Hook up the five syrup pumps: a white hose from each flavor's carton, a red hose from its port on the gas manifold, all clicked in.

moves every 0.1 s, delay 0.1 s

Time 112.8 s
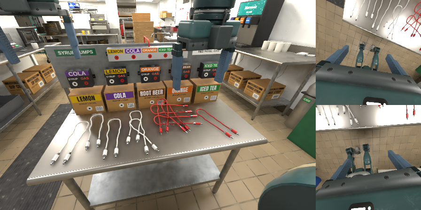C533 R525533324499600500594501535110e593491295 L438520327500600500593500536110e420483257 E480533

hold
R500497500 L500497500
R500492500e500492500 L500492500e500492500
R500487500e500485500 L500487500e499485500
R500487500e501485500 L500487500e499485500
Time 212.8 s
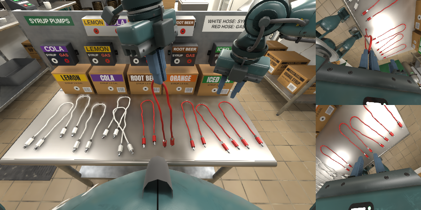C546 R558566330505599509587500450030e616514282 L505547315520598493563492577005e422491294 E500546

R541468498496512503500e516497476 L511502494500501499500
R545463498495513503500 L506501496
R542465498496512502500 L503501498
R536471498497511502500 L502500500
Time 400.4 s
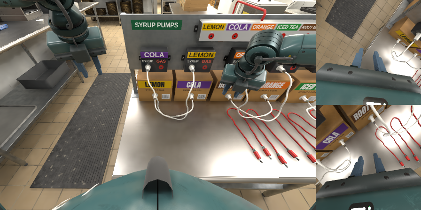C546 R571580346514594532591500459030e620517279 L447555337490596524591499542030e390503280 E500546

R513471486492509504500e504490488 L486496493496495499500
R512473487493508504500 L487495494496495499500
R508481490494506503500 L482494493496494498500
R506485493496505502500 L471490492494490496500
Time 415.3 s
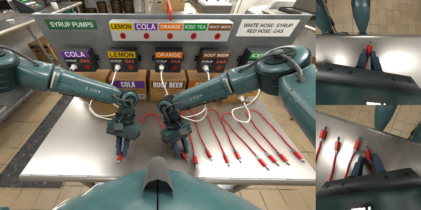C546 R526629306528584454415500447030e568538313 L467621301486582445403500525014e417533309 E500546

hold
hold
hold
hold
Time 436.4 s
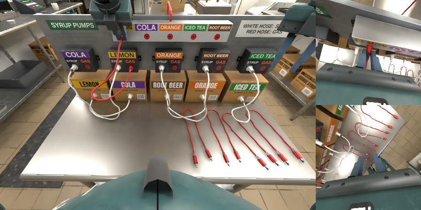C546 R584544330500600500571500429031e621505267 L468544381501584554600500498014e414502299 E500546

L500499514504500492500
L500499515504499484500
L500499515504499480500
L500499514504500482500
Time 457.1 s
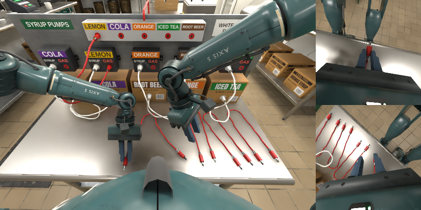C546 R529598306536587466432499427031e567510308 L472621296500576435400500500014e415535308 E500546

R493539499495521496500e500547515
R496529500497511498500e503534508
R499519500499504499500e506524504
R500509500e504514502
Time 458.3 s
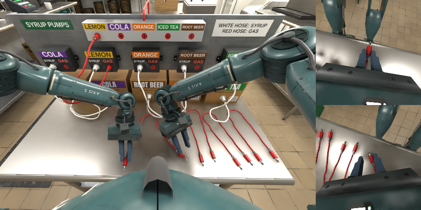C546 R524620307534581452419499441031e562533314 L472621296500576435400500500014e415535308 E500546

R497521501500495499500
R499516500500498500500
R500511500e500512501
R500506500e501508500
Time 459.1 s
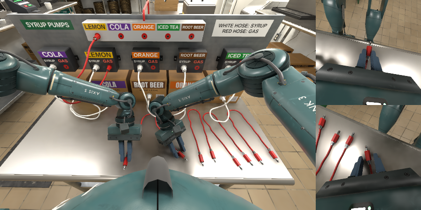C546 R523629307538580454423500436031e559540314 L472621296500576435400500500014e415535308 E500546

hold
hold
hold
hold
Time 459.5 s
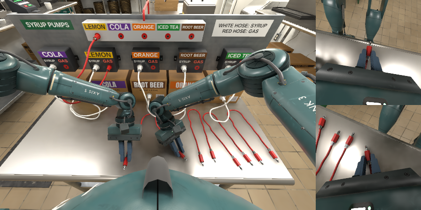C546 R523629307538580454423500436015e559539314 L472621296500576435400500500014e415535308 E500546

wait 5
R501499499
R504495496500499500500 L498498498
R508490492500498500500 L495494496500502500500
R514480484500497500500 L490489492500505500500
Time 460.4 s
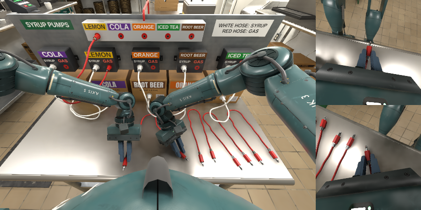C546 R525627305538580454424500435014e561537314 L471620296499576435400500502014e414534308 E500546

R519470478500496500500 L486484489500508500500
R522463476500494500500 L485477488501512500500
R522458477500492500500 L485470488501516500500
R519453482500488500500 L486461491501522500500
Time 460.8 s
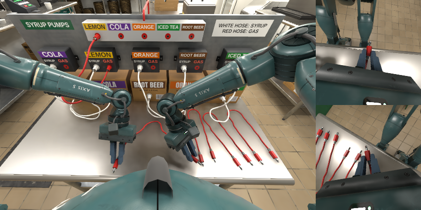C546 R533614297541581458429500430014e569528312 L465612291490577437401500516014e411529306 E500546

R516451488500485500500 L488455494501526500500e506468495
R514449492500484500500 L489450496501529500500
R514447493500484500500e513464482 L490448497502531500500
R513448494500483500500e513465480 L491448497502531499500
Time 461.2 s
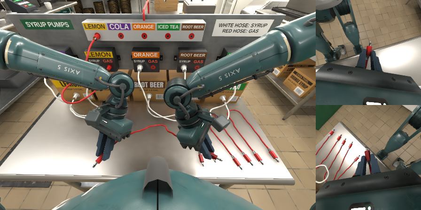C546 R540589291550582471449500414014e579508304 L459588289464579450419500558014e413512302 E500546

R513448494500483500500e515469479 L491448497501530499500
R513448494500483500500e517472477 L491448497501530499500
R513449494500483500500e516468471 L491449497501530499500e502460475
R513449494499484500500e512460460 L491448498500531499500e503451464
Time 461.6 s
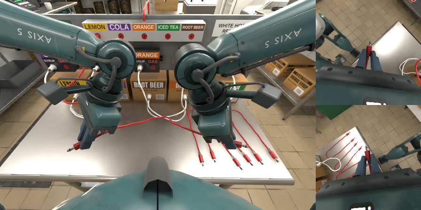C546 R546566288555582485473501404014e586494293 L455566288448581473454500589014e413497294 E500546

R512449494499484501500e511457452 L491449497500530499500e500453457
R510455494500486501500e511468456 L493456497500526499500e496463458
R508463495500488500500e512483469 L494463498500522499500e493477466
R506475498500492500500e510494483 L496474500500515499500e492490480
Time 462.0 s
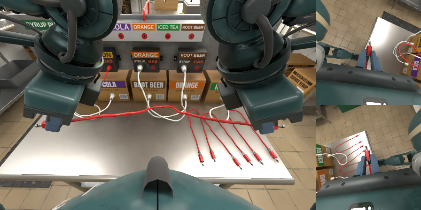C546 R551546286556583497495500400014e591481276 L452546287444583496492500600014e412481277 E500546

R504486499500496500500 L497486500499509500500
R502493500499498500500 L499494501
L500498500500501500500
hold
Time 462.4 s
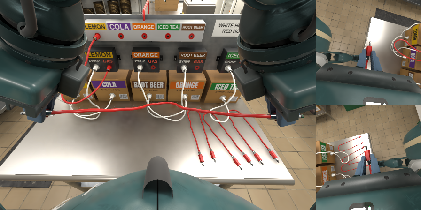C546 R552542286555583499499500400014e593480273 L451542287444583500501500600014e410480275 E500546

hold
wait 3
R499501500
hold
hold
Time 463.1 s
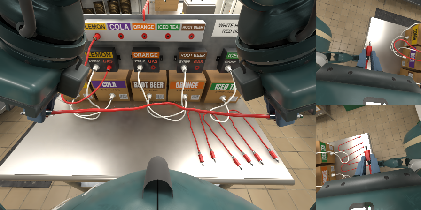C546 R551543286556583499499500400014e593480274 L451542287444583500500500600014e410480275 E500546

hold
B500502500
B500507500
B500513500
B500520500
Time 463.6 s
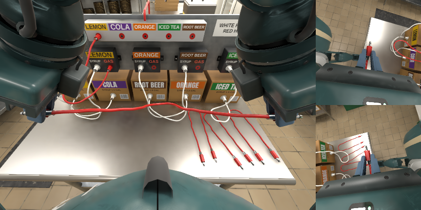C546 R551543286555583499499500400014e593480274 L451542287444583500500500600014e410480275 E500546

B500525500
B501529500
B501532500
B500534500
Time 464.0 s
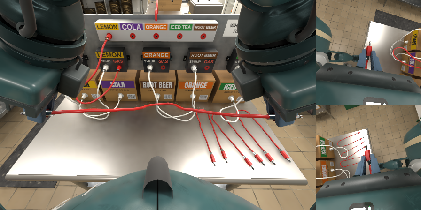C546 R551543286555583499499500400014e593480274 L451542287444583500500500600014e410480275 E500546

B500533499
B501531499
R501500501 B501528500
B500524500
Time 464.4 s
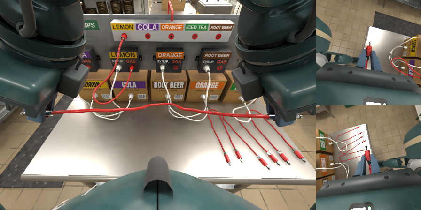C546 R551543286556583499499500400014e595480274 L451542287444583500500500600014e412480275 E500546

B500518500
B500512500
hold
hold
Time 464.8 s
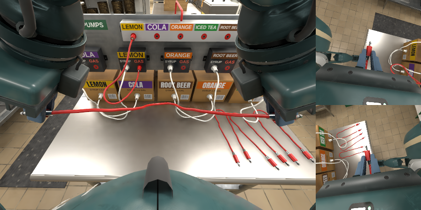C546 R551543286556583499499500400014e593480274 L452542287444583500500500600014e410480275 E500546

hold
hold
hold
R496498505500497500500 L498501505500503500500
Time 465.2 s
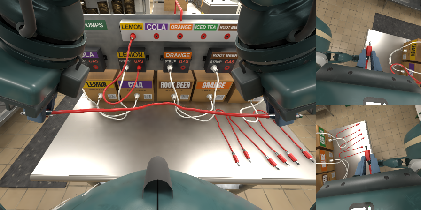C546 R551543286555583499499500400014e593480274 L451542287444583500500500600014e410480275 E500546

R492496512500493500500 L495501511500507500500
R484492522500487500500e485494504 L490503522500513500500e491503497
R477488531500481500500e479490502 L486505532500519500500e487504493
R471484539500475500500e476491504 L482506539500524500500e482507491
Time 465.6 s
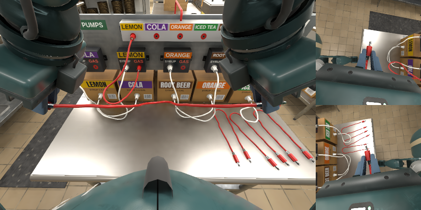C546 R545539295555583509517500402014e587478276 L448544296445583510519501598014e406482274 E500546

R467482546500472500500e476493504 L480506546501528500500e475514493
R465482548500471501500e479497509 L479506548501530500500e470523496
R464482549500470501500e482503514 L479507549500531501500e467528497
R464482550500469500500e484506516 L479507549501531501500e468530495
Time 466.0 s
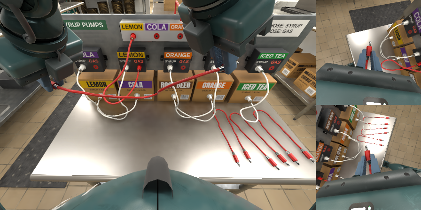C546 R530531315545584531557499418014e577477280 L439547316455583532559500581014e394491272 E500546

R464482549500470500500e486508516 L480507549501530500500e469533493
R464482549500470501500e487509516 L480508548500530500500e471536493
R465485550500470501500e487511516 L481510550500530500500
R467493551500471501500e488514519 L484514551501529500500
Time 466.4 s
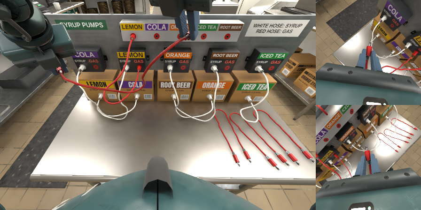C546 R515524337527584547587499451014e571481287 L430550337474583549588500547014e382505269 E500546

R469502552500473501500e488518521 L488520552501527500500
R473512551501475501500e490524525 L494526551501524500500
R477521549501478500500e491528525 L500531549501521500500
R483527544500483500500 L504532544500517500500
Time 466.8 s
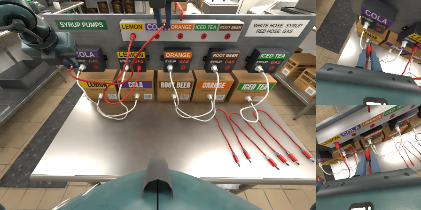C546 R504527356510584554598499482014e567488294 L427559356491583555599500517014e380512271 E500546

R488527536500488501500 L506530536500512500500
R493521524500492501500 L506522524501508500500
R497514514500496501500 L505514514501505500500
R499506506 L502506506
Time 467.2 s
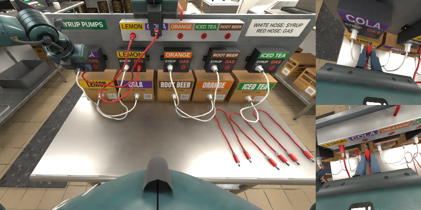C546 R499537370501584555600500499014e563498302 L429571370500583556600501499014e384516280 E500546

hold
R500501499500499500500
R500500499
R500500500500500500500
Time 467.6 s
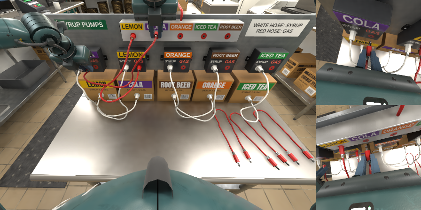C546 R499538370500584555600500500014e563499303 L429572371500583556600500499014e384517281 E500546

L501501501
L501503502
L501506505
L501510509
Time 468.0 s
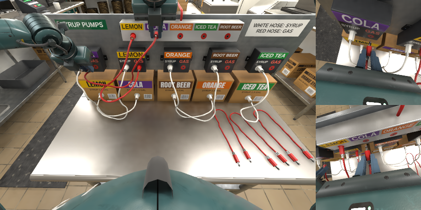C546 R499537371500584555600500499014e563499303 L430573372500583556600500499014e384517282 E500546

L501511511500501500500
L501508511
L500504509
L500502507
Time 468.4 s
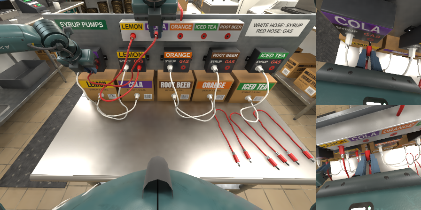C546 R499538371500584555600500499014e563499303 L430577376501583556600500498014e387518285 E500546

L500501507
L500500508
L501501508
L500501506
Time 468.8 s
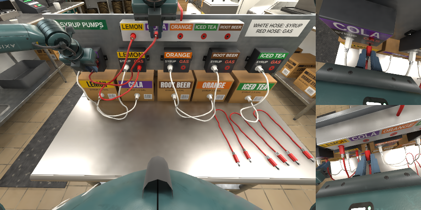C546 R499537371500584555600500499014e563499303 L430577379500583556600500499014e388519287 E500546

hold
hold
L501501506501500499500
L501500509
L500500511502500500500
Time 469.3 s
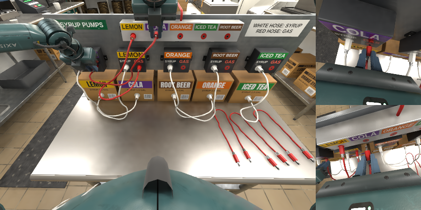C546 R499537371500584555600500499014e563499303 L430577380501583556600500499014e389519288 E500546

L500500514
L500500516503500500500
L500499515503500498500
L500499515504500492500
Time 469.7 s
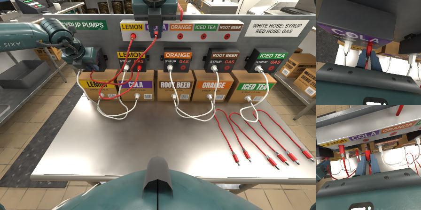C546 R499537371500583555600500499014e563499304 L430577382501583555600500499014e390519290 E500546

L500499515504500485500e493506495
L500499515504500482500e491510494
L500499515504499484500
L500499515505499496500
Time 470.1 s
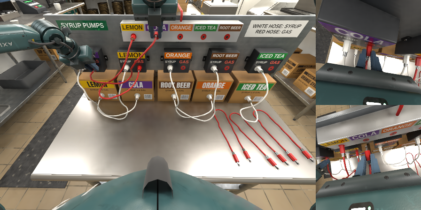C546 R499537371500583555600500499014e563499304 L430577382516582555598482499014e386522287 E500546

L500499515505499510500
L501499515505500517500
L501499515505500517500
L501499515505500511500
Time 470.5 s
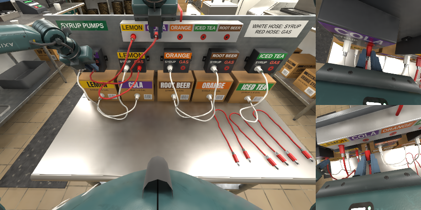C546 R499537371500583555600500499014e563499304 L430577382506583555600494499014e389519289 E500546

hold
hold
L501499515504501492500
L500500515504501484500
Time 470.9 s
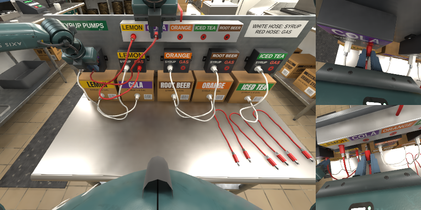C546 R499537371500583555600500499014e563499304 L430577382501583555600499499014e389520289 E500546

L500500515504500481500
L500500515504499484500
L500500515505499497500
L500500515505499510500
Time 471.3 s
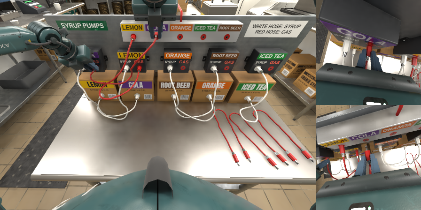C546 R499537371500583555600500499014e564499304 L430577382520581555597476499014e385524286 E500546

L500500515505500517500e516485513
L500500514504500517500
L500500510503500511500
L500500505
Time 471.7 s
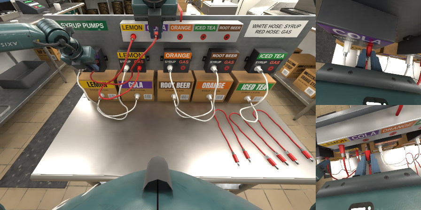C546 R499537371500583555600500499014e563499304 L430577382503583555600497499014e389519289 E500546

L500500502502501500500
L501501500501501500500
L501501499
hold
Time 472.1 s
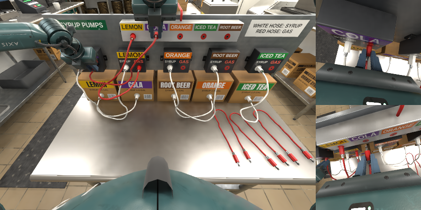C546 R499538371500584555600500499014e563499303 L430577381501583556600500499014e389518288 E500546

hold
R500503502
R499506504
R499508508
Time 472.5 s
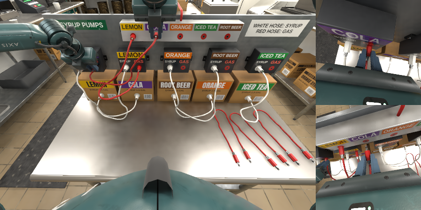C546 R499539371500584555600500499014e563499303 L430577381501583556600500499014e389518288 E500546

R500509510499500500500
R500508509
R500504508
R501502507
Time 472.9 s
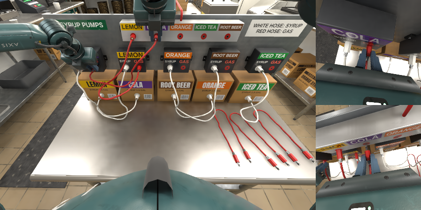C546 R499542375500584554600500499014e561502305 L430577381501583556600500499014e389518288 E500546

R501502506
R500501507501500500500
R500499508
R499499506
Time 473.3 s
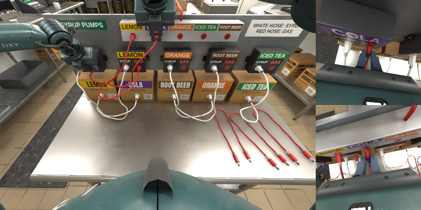C546 R499543378501584554600500499014e560503305 L430577381501582557600500499014e389518288 E500546

hold
hold
R500499505
R500499508
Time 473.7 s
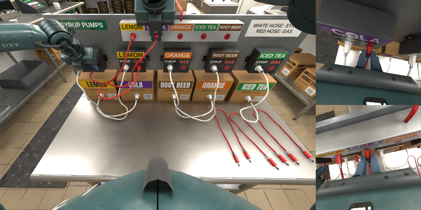C546 R499543379501584554600500499014e559503305 L430577381501582557600500499014e389518288 E500546

R500499511503500501500
R500499514
R500498515504499500500
R500498514504499501500
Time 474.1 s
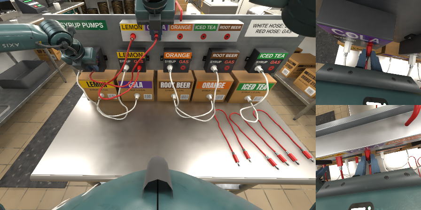C546 R499543381501585553600499499014e558504306 L429577382501582557600500499014e389518288 E500546

R500498515504500509500
R500498515504500516500
R500498514505500520500
R500499513505500518500
